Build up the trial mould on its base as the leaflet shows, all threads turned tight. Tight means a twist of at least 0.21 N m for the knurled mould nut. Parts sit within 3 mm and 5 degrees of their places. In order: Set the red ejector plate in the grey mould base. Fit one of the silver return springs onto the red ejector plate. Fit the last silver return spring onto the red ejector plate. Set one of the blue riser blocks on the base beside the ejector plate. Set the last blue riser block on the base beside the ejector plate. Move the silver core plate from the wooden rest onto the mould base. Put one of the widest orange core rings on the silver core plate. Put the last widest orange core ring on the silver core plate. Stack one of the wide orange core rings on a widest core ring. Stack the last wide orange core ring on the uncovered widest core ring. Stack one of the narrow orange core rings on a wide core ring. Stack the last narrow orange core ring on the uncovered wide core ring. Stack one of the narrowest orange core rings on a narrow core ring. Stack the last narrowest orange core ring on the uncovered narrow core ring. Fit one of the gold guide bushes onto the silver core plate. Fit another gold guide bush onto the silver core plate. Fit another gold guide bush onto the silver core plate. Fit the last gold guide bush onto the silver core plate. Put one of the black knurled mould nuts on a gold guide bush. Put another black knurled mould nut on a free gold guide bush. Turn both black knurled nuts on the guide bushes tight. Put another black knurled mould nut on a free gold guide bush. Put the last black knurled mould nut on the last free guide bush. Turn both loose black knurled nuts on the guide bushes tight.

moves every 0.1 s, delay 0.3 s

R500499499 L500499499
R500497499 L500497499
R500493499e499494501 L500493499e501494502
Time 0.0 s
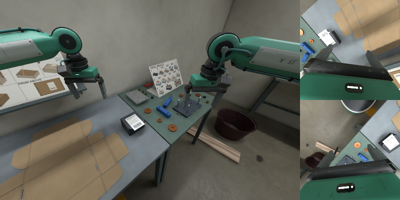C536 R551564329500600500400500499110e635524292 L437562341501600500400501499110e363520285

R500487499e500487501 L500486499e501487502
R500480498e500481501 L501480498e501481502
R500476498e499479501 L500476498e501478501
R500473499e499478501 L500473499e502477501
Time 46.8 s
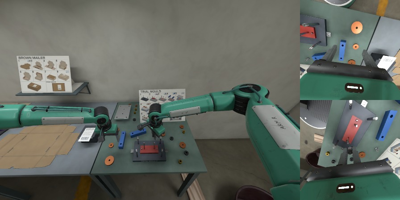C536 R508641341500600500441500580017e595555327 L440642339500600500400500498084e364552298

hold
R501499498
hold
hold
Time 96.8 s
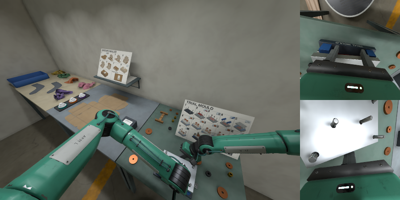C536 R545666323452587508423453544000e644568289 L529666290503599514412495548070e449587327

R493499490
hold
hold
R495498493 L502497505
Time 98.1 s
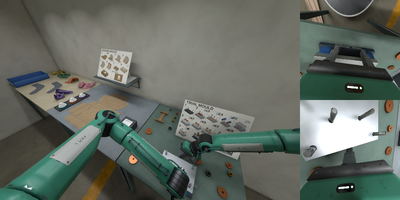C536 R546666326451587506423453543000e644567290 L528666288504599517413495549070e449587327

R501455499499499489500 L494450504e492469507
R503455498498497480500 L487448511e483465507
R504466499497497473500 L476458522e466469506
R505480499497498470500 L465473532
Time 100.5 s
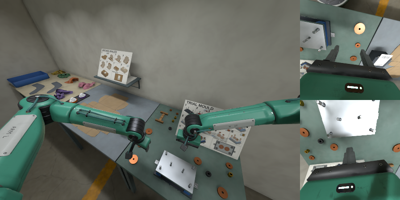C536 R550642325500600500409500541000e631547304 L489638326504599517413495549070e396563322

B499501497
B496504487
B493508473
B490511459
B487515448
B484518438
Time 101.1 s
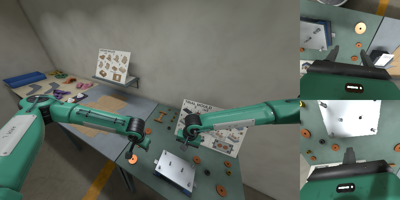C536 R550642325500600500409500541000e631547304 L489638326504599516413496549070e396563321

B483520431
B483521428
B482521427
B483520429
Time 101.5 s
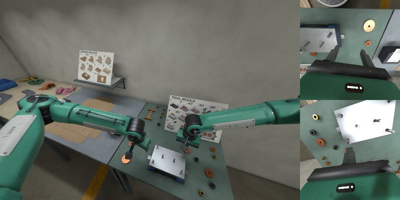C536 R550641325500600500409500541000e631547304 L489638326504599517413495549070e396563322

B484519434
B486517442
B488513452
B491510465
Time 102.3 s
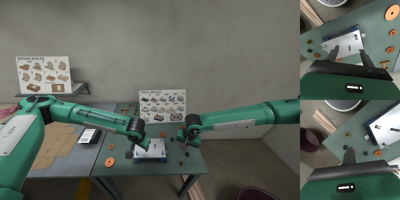C536 R550642325500600500409500541000e631547305 L489638327504599517413495549070e396563322

hold
hold
L494500503500500500500
L487502510499500500500
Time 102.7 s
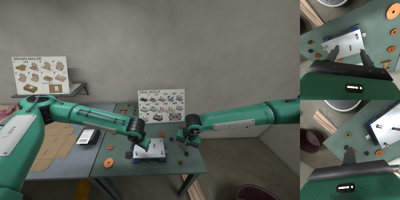C536 R550642325500600500409500541000e631547304 L489638326504599517413496549070e396563322

L476505520498500500500
L467507528498500501504
L459508535497500501500
L455508538497500501500
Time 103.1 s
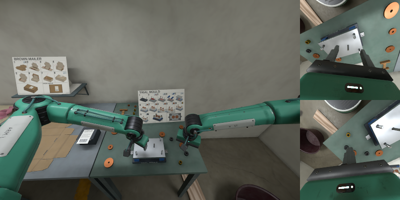C536 R550642325500600500409500541000e631547304 L483639331504599515413496549070e390563319

L454508539497500501500e477499484
L455509539497500501500e482499487
L455509539497500501500e487500490
L454509539497500501500
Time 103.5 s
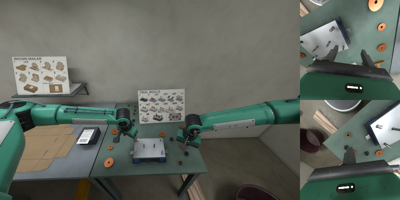C536 R550642325500600500409500541000e631547304 L465643348503599510413497549074e379563312

L455508540497500501500
L455510539497501501500
L457515538497501502500
L461522534497500502500
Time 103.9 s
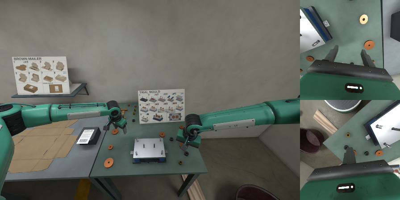C536 R550642325500600500409500541000e631547304 L445647365502600505413499549074e374564308

L472533524e512517508
L483539515e513519508
L493532506
L499521500500500500500
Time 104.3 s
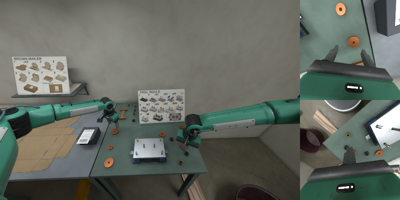C536 R550641325500600500409500541000e632547304 L429657380501600500413500550074e376569309

L501509499
hold
hold
hold
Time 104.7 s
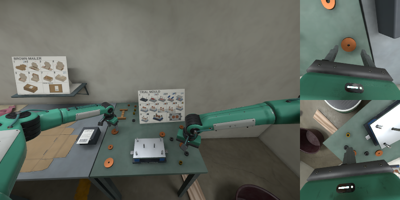C536 R550641325500600500409500541000e632547304 L427668382501600500413500550074e379575310

hold
hold
L501498499
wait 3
L501504499
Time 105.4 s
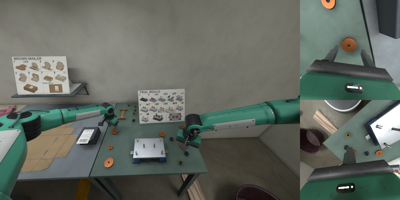C536 R550641325500600500409500541000e631547304 L427667382500600500413500550074e379574310

L502510498
L502515497
L502517496
L501516497
L500511499
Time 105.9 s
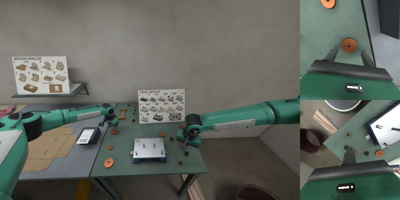C536 R550641325500600500409500541000e631547304 L428670382500600500413500550074e380577311

L500505499
hold
hold
L500499499500500500460
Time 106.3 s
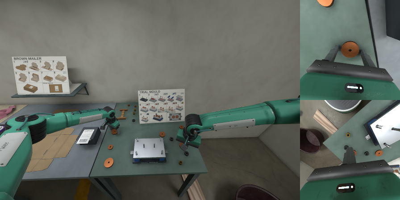C536 R550641325500600500409500541000e632547304 L428677381500600500413500550074e381580311

L500499499500500500460
L500499499500500500460
L500499499500500500490
L500499499500500500490
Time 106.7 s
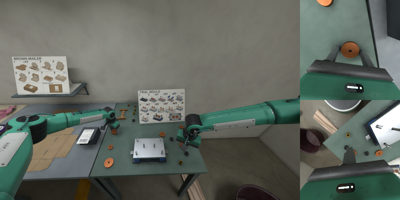C536 R550641325500600500409500541000e631547304 L428677381500600500413500550056e381580311

L500499499500500500490
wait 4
L500491499
L501482498e499489502
L506466496
L512454490
L525453482
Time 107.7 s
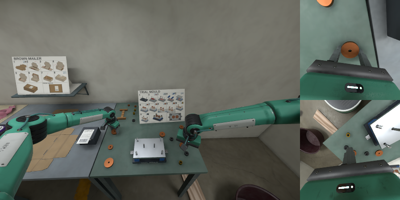C536 R550641325500600500409500541000e632547304 L428675381500600500413500550056e381578311

L537459474e500479503
L546469469
L550477466
L552480465
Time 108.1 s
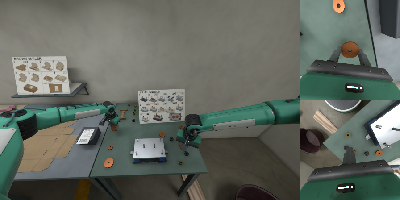C536 R550641325500600500409500541000e632547304 L436657376500600501413500550056e377568310

L551481464e518491513
L551481464
L551481465
L551481465
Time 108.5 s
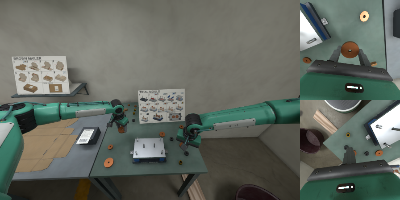C536 R550641325500600500409500541000e631547304 L457647361500600500413500550056e382563314

L549483465e532494517
L543495469
L535509475
L520517485
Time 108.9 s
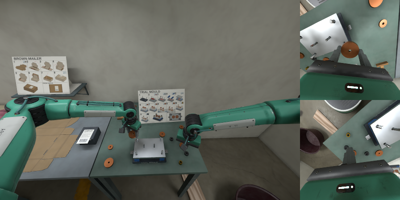C536 R550641325500600500409500541000e631547304 L479640346500600500413500550056e394561321

L506516494
L500509498
hold
L499499500
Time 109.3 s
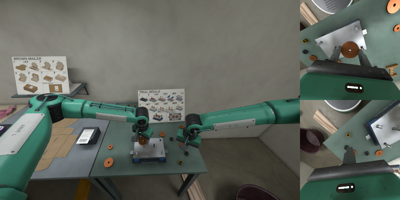C536 R550641325500600500409500541000e631547304 L491644337500600500413500550056e402565325

hold
hold
hold
L498499499
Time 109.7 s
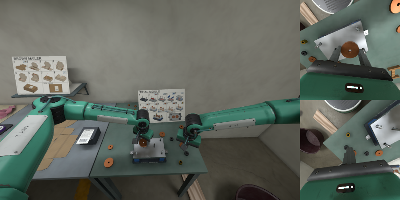C536 R550641325500600500409500541000e631547304 L492646338500600500413500550056e403565325

hold
hold
hold
L500501499
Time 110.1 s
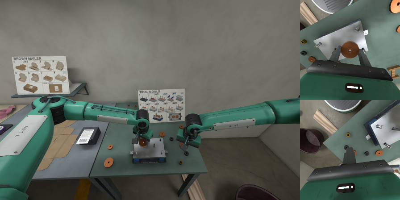C536 R550641325500600500409500541000e631547304 L491646338500600500413500550056e402566324

L500504499
L500505499
L500504498
L500505498
L499507499
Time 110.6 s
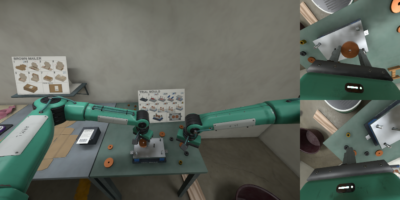C536 R550641325500600500409500541000e631547304 L491648338500600500413500550056e403567324

L499510499
L499513499e502506500
L500516499e503508500
L500516499e503509500
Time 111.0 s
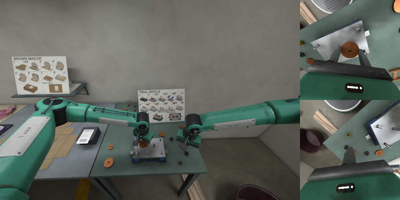C536 R550641325500600500409500541000e631547304 L491651338500600500413500550056e403569324

L499511499e502507500
L499505499e501504500
L500501498e501503500
Le500501500
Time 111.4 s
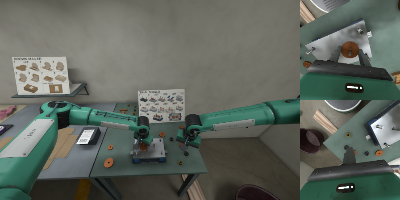C536 R550642325500600500409500541000e631547304 L491659338500600500413500550056e404573324

hold
hold
L499499499500500500510
hold
hold
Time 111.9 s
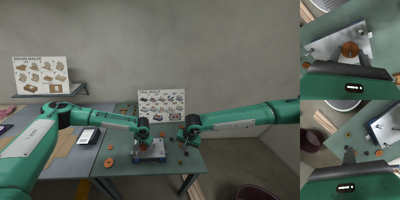C536 R550641325500600500409500541000e631547304 L492659337500600500413500550056e404573324

hold
L500496499
L500489499
L499477499
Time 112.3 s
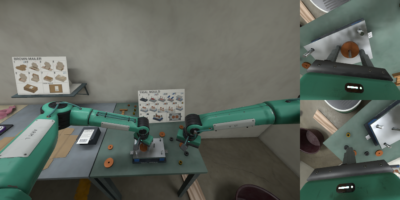C536 R550641325500600500409500541000e631547304 L491659337500600500413500550066e404573324

L499462499
L491457497501500500508e486473497
L476462492
L460478487
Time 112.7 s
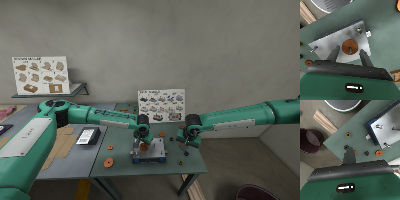C536 R550642325500600500409500541000e631547304 L491650337500600500413500550066e403568324

L449498484
L444511482
L443514481e451504466
L443514482e454502463
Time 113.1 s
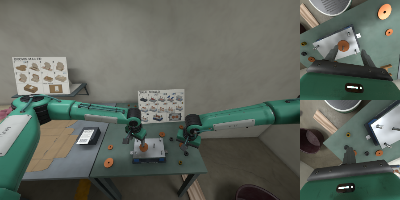C536 R550642325500600500409500541000e631547304 L476640333500600501413500550074e387562317

L443514482e455500459
L445517482
L448522483
L460531487
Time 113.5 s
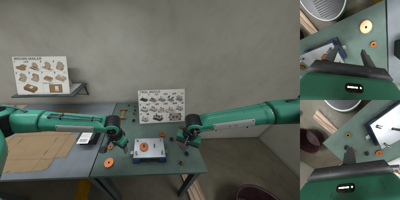C536 R550641325500600500409500541000e631547304 L452647326500600501413500550074e366562301

L478540493
L492539497
L499527499e506510507
L501514499500500500500
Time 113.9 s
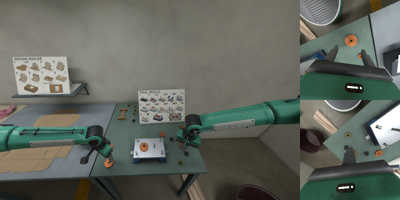C536 R550642325500600500409500541000e632547305 L435660321500600501413500550074e356568288

hold
hold
hold
hold
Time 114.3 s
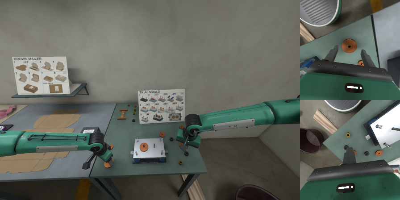C536 R550642325500600500409500541000e631547304 L434669321500600500413500550074e357571289

hold
hold
L502499500
hold
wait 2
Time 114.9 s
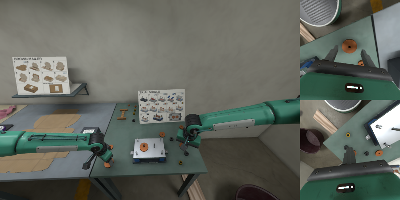C536 R550642325500600500409500541000e631547305 L435668321500600500413500550074e357571289

L500504499
L501509500
L501514500
L501517500
